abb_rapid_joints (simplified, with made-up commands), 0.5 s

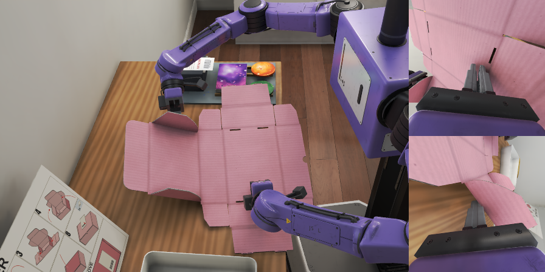R joints 82 35 91 73 -26 -67 37, 600 -43 87, -1 82 -58, -1 58 82, 0. L joints 100 76 58 120 -33 -49 26, 409 160 23, 2 -77 -64, 0 64 -77, 8. Torso joints 658. Base. Camera 555 937 980, -2 -73 -68, -99 9 -7
T_ROB_R: MoveAbsJ [82.4,35.3,90.9,72.7,-25.7,-67.3,37.2], v10, fine, tool0;
T_ROB_R: g_MoveTo 0.0;
T_ROB_L: MoveAbsJ [99.9,76.4,58.5,120.2,-33.4,-49.2,26.3], v10, fine, tool0;
T_ROB_L: g_MoveTo 8.5;
Set_torso [657.6];
Set_base [0.0,0.0,0.0];

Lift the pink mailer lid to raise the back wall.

T_ROB_R: MoveAbsJ [87.3,49.9,87.4,100.1,-32.0,-56.9,45.1], v300, fine, tool0;
T_ROB_L: MoveAbsJ [99.0,75.8,58.7,119.6,-34.7,-48.7,27.1], v20, fine, tool0;
T_ROB_L: g_MoveTo 12.5;
Set_torso [654.2];
Set_base [-0.2,0.0,0.0];
